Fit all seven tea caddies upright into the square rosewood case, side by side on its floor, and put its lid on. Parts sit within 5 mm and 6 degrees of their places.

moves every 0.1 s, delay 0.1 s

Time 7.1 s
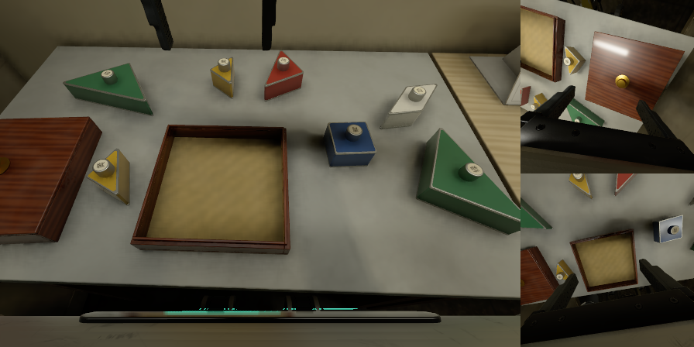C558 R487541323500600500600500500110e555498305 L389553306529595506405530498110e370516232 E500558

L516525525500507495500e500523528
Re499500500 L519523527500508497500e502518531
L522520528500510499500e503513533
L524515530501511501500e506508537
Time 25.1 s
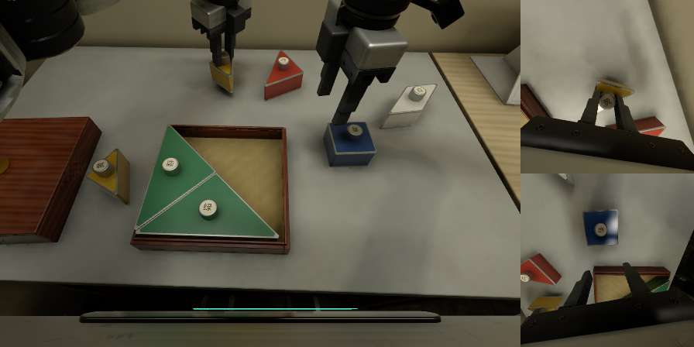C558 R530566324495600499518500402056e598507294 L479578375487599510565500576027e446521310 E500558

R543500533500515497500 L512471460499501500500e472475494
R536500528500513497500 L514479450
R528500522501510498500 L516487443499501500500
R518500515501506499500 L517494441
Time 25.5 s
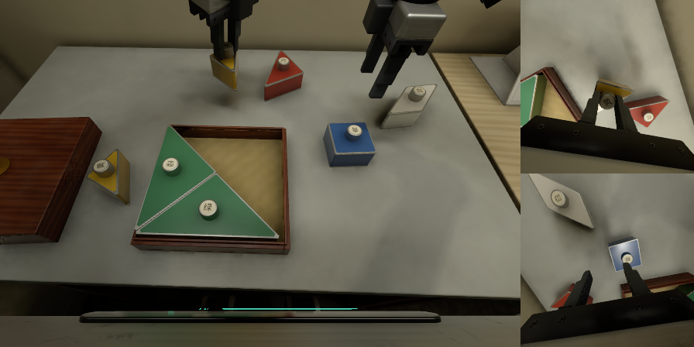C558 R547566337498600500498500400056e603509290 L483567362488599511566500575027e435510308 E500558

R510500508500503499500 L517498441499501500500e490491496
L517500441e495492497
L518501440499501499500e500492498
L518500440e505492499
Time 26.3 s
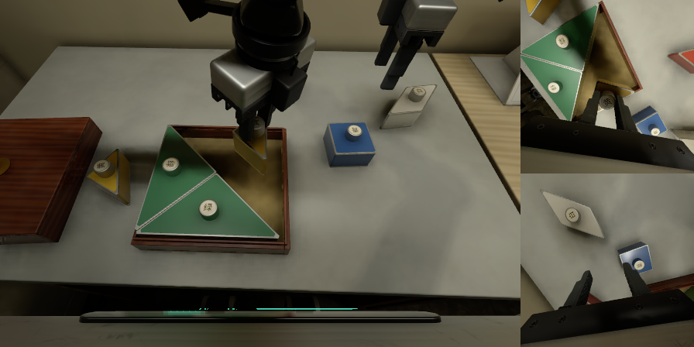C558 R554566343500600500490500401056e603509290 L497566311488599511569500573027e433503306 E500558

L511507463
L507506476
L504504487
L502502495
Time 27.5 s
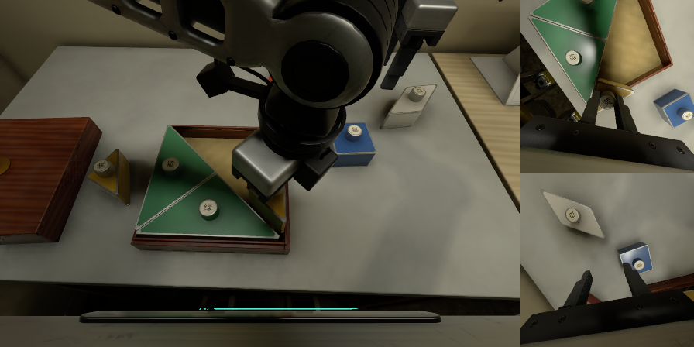C558 R554566343500600500490500401056e603509290 L504572291489599511569499572027e442504307 E500558

L500512499
L501513498
L501514497
L501513497
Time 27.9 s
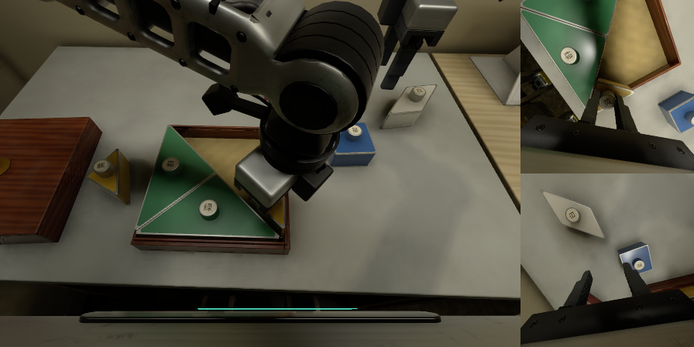C558 R554566343500600500490500401056e603509290 L504578290489599511569499572027e444507308 E500558

L501511499
L501507500
L500505500
L500504500
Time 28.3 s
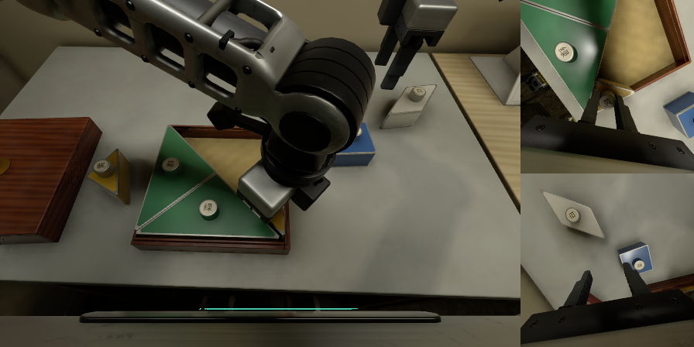C558 R554566343500600500490500401056e603509290 L504582290489599511569499572027e445509308 E500558

hold
hold
R495501504500501500500 L500502500500500500515
R489502510500503501500
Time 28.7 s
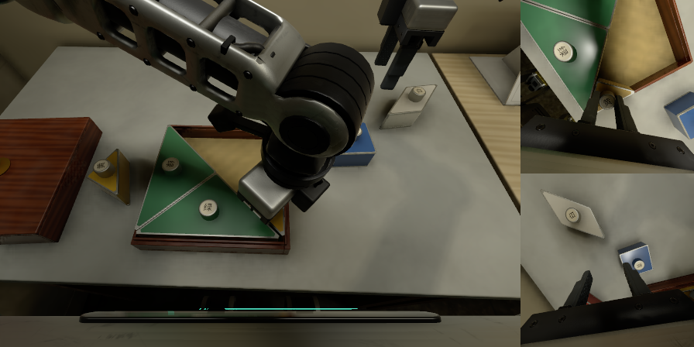C558 R554566343500600500489500401056e603509290 L504583290489599512569499572027e445510308 E500558

R479504518501505503500 L500501500
R469506526501508504500 L500498500
R459507534501510504500 L500493500
R453508539501511504500e451506527 L499488500
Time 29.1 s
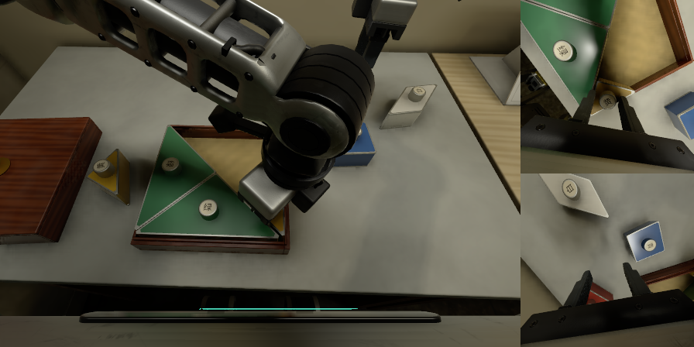C558 R545568350496600501482500402056e595511296 L504583290489599512569499572042e445510308 E500558

R451508542502512505500e446507524 L498483501
R452508541502512505500e443510519 L495479501
R457508537502510505500 L486483503499500499500
R464507531503508504500 L475490506499500499514
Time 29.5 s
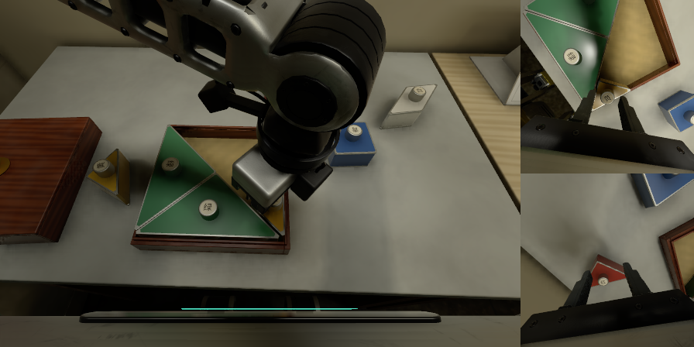C558 R522571369489599503464499407056e572514307 L503575290489599511569499572042e443506307 E500558

R475505522502506503500 L461495509498499498500
R485503513502504502500 L451498511497499498500e439500486
R493502506 L444500513497499498500e431504478
R498501502 L441500513498499498500e428508469
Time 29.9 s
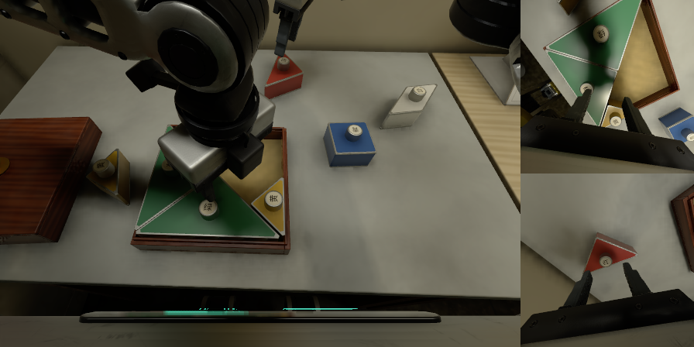C558 R513573377486599507456500410056e554519309 L485573294492599508568499573056e423505304 E500558

L439500513497499498500
L439500514497499498500
L439501514497498498500
L441501514498498498500
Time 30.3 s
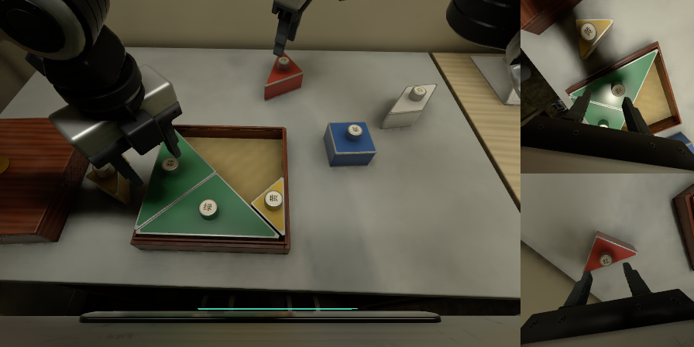C558 R513573378486599507456500410056e554519310 L458573300497600504567499574056e393511287 E500558

L448502513498499498500
L456503510498499499500
L469503507
L482502505499500500500
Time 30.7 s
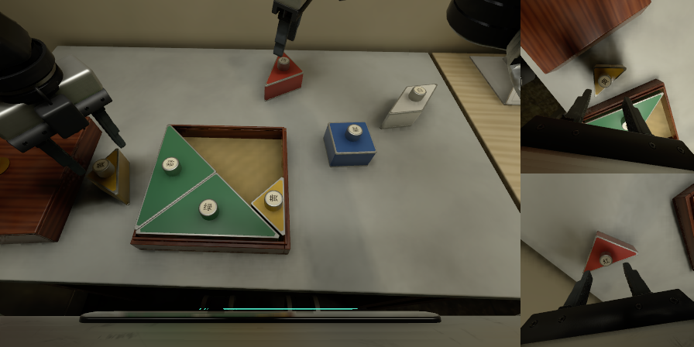C558 R513573378486599507456500410056e554519310 L437574305500600501566500575056e377517267 E500558

L492501502
hold
L500500500
hold
R500501500
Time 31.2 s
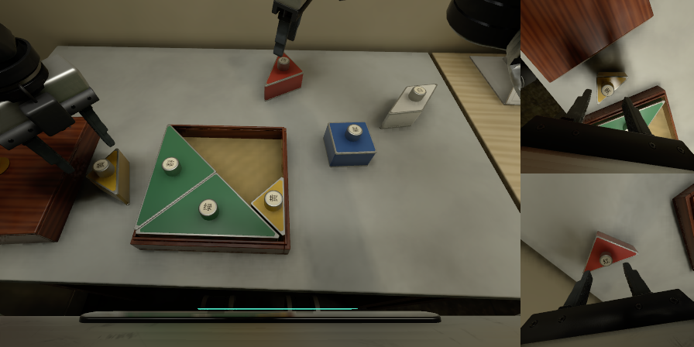C558 R513573378486599507456500410056e554519310 L434574305500600500566500575056e375519264 E500558

R500507500
R501515501499501499500
R501520501
R500521500
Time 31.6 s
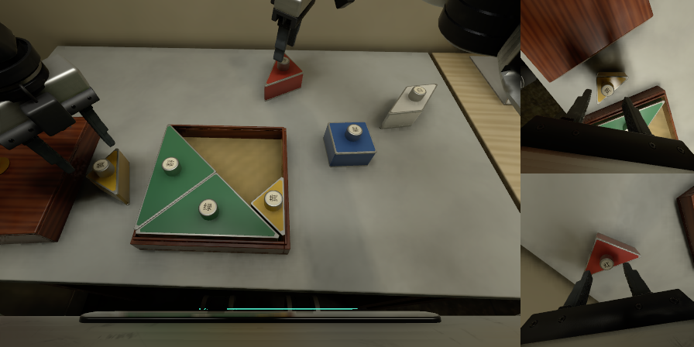C558 R513578378486599506456500410056e553521310 L434574305500600500566500575056e375519264 E500558

R500518500
R500513500500500500484
R500507500
R500503500500500500460
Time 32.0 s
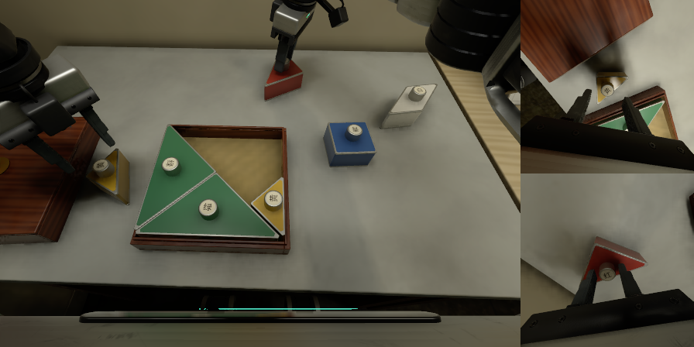C558 R513585378487599506456500410040e552525310 L434574305500600500566500575056e376519264 E500558

hold
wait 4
R500500500
R500495500
R500488499
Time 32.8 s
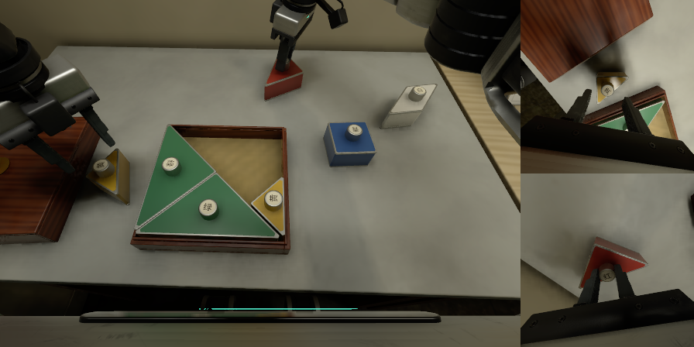C558 R513585378487599506456500410027e552525310 L434574305500600500566500575056e376519264 E500558

R499478496501498500500
R498471490501494500500e517480499
R496468479500489500500e523475498
R493469469499484500500
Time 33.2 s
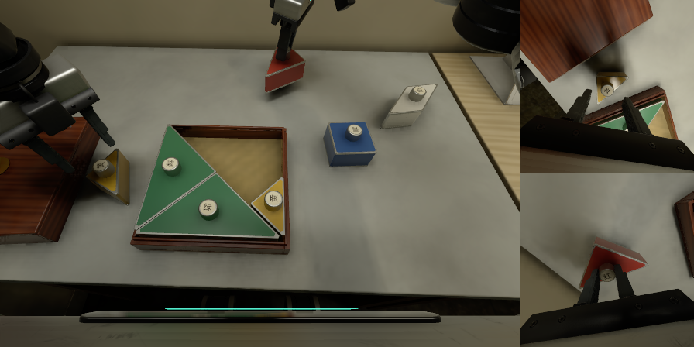C558 R512575375486599506461501408027e556520310 L434574305500600500566500575056e376519264 E500558

R490474457499477500500
R488480449500472501500
R487489444500470501500
R487496442499470500500e520493494
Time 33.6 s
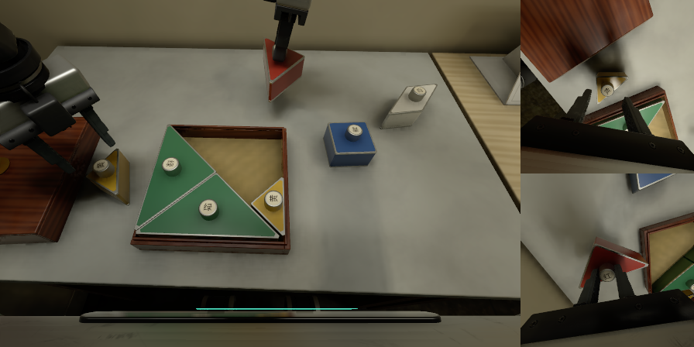C558 R508565356485599502496501400027e569512307 L434574305500600500566500575056e375519264 E500558

R487501443499470500500e513495496
R487502445499471500500e510499497
R489505452499474500500e505502499
R491507462499479500500e502503500
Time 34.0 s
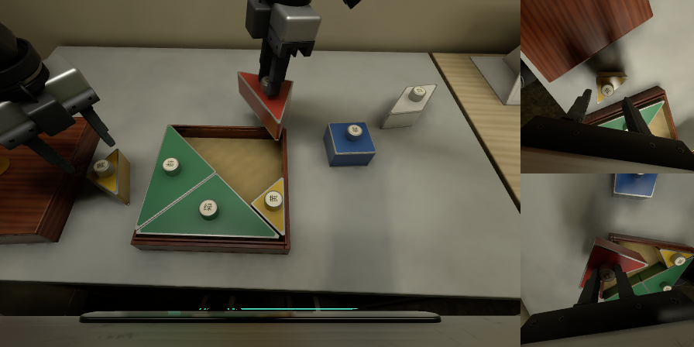C558 R503566332486599495538500408027e576510305 L434574306500600500566500575056e375519264 E500558

R493506474499486501500e499503501
R495504484500491501500
R498502492
hold
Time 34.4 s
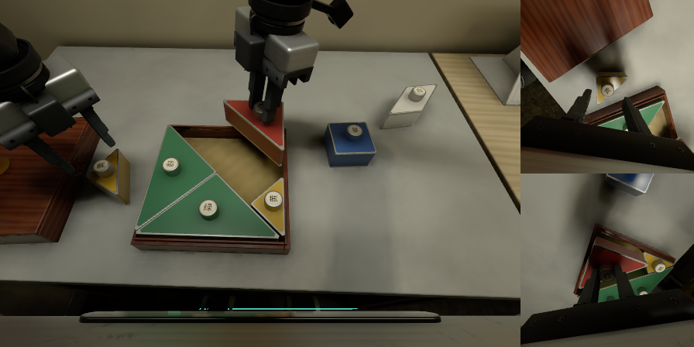C558 R500568322487599492555500416027e576511305 L434574305500600500566500575056e376519264 E500558

hold
hold
R500503501499500499500
R500506501
R499507500500500499500
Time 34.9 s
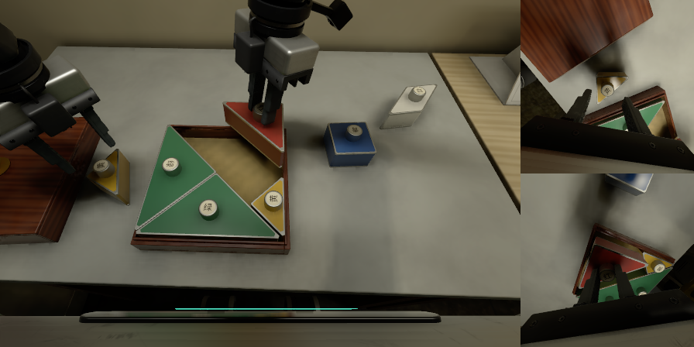C558 R500569321487599492556500417027e576511306 L434574305500600500566500575056e376519264 E500558

R499507500
R500508500
R501510500
R501511501
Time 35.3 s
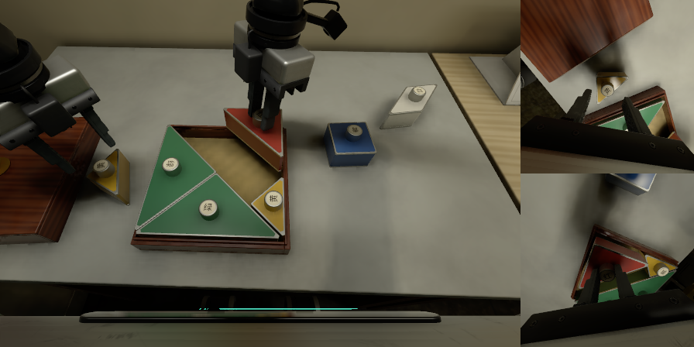C558 R500573321488599491556499417027e575513306 L434574305500600500566500575056e376519264 E500558

R501513501
R502514502
R503513502
R502510502
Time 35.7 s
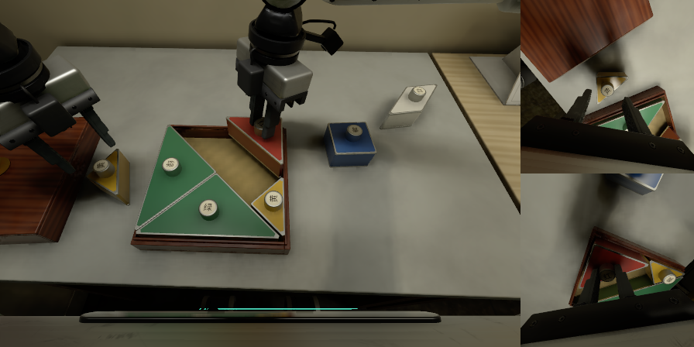C558 R501578322488599491556499417027e576516306 L434574305500600500566500575056e376519264 E500558

R501507501
R500505501
R500504501
hold
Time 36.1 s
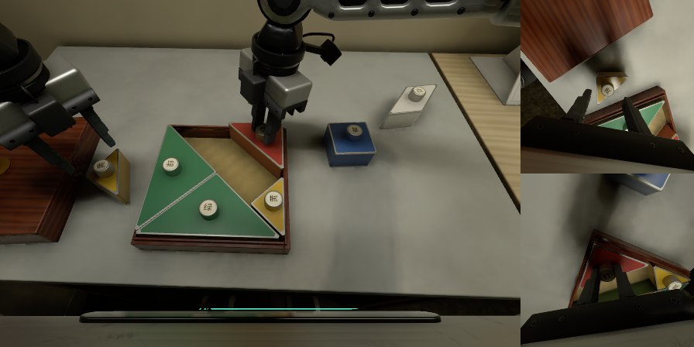C558 R501582322488599491556499417027e576518307 L434574306500600500566500575056e376519264 E500558

hold
R500501501500500500515
hold
hold
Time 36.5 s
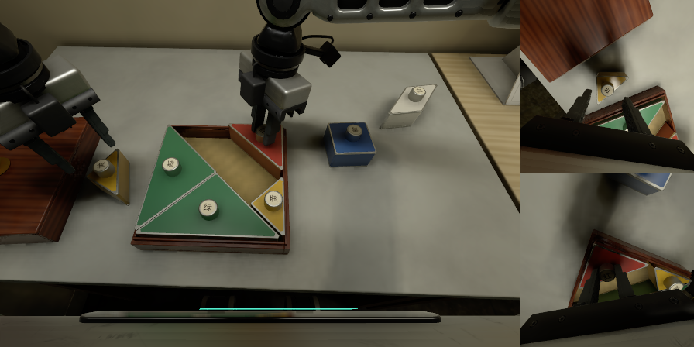C558 R501583322488599491556499417038e576519307 L434574306500600500566500575056e375519264 E500558

hold
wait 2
R500499500
R500494500
R501488500
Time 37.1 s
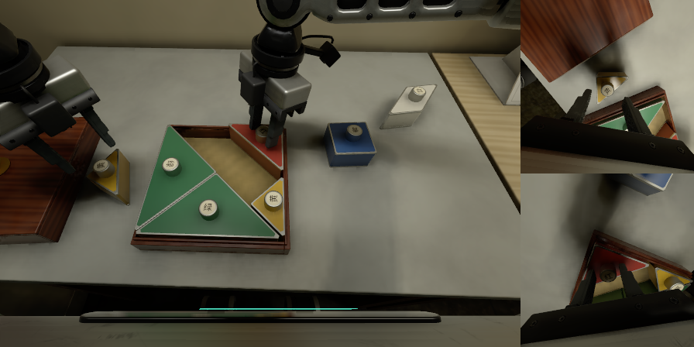C558 R501582322488599491556499417042e576519307 L434574305500600500566500575056e376519264 E500558

R502483500501499500500
R504480500501498500500e504487497
R512483500501493499500e507488496
R523489502501488498514
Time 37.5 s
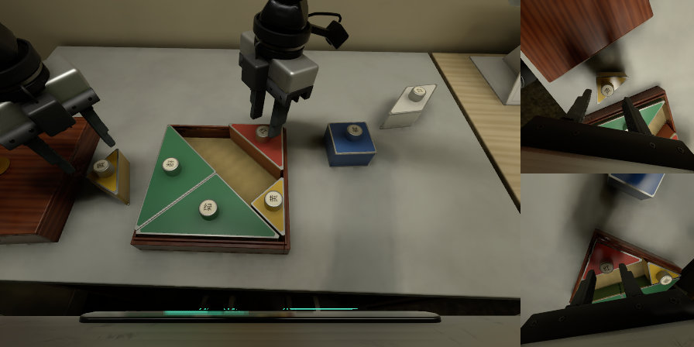C558 R502575322488599492558500419042e577515306 L434574305500600500566500575056e376519264 E500558

R536495503502481497500
R548498503504475497500
R555500504505471497500
R557501504505469497500e538500478
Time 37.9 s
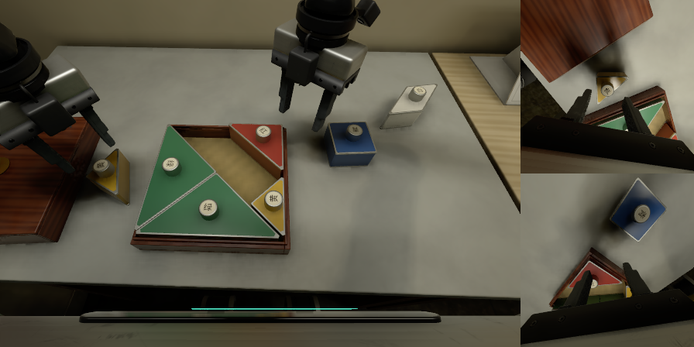C558 R520573323494600494580501440056e587513302 L434574306500600500566500575056e376519264 E500558

R551502503504472497500
R541503503504477498500
R528503502503484498500
R517502501502491499500
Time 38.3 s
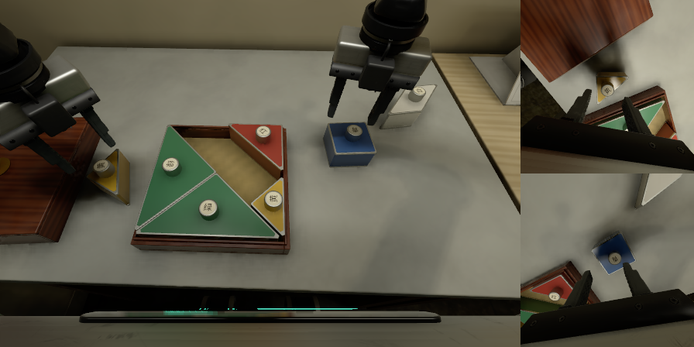C558 R540574325499600499597501475056e603515292 L434574306500600500566500575056e375519264 E500558

R508501501500496499500
hold
R500500500500500500500
hold
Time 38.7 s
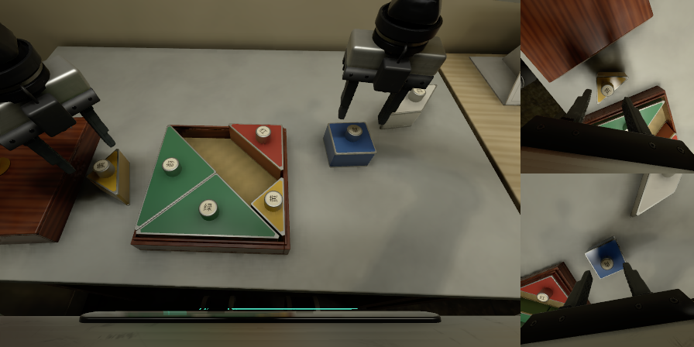C558 R543574325500600500598500481056e605515290 L434574305500600500566500575056e376519264 E500558

hold
R499507500
R499515500
R500520500
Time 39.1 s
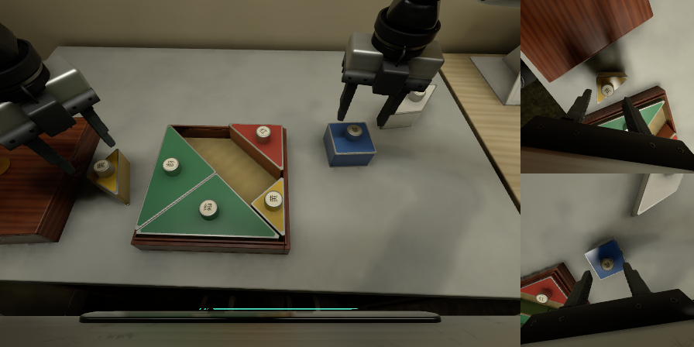C558 R543576325500600500598500481056e606516290 L434574306500600500566500575056e376519264 E500558

R500521500
R500517500
R500512500500500500484
R500507500
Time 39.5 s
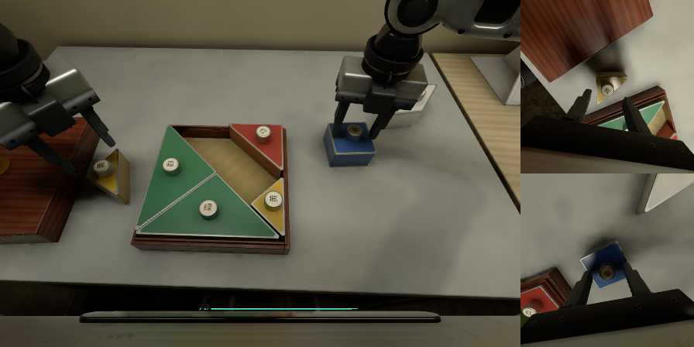C558 R543584325500600500598500481056e605520290 L434574305500600500566500575056e376519264 E500558

R500504500500500500460
R500501500500500500460
hold
hold
hold
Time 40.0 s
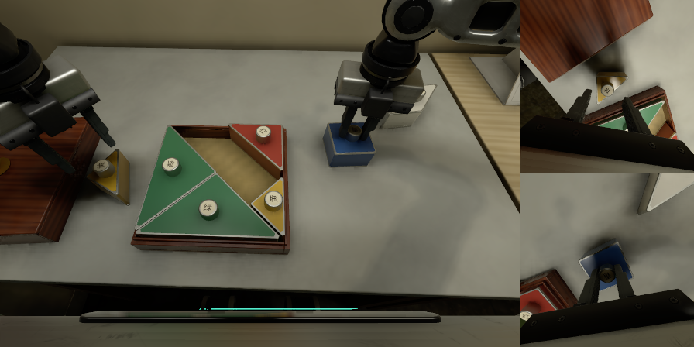C558 R543585325500600500598500481027e605521290 L434574305500600500566500575056e375519264 E500558

hold
R500500500
R500494500e499493500
R499486499
R494476497500497500500
R488468495500494500500
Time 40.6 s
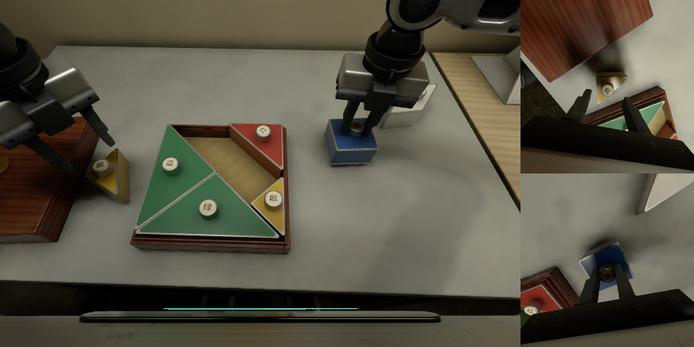C558 R543581325500600500598500481027e605518290 L434574305500600500566500575056e376519264 E500558

R476464490500490500500
R464465484500485500500
R454471479500480500500
R447478477500477500500e462483521
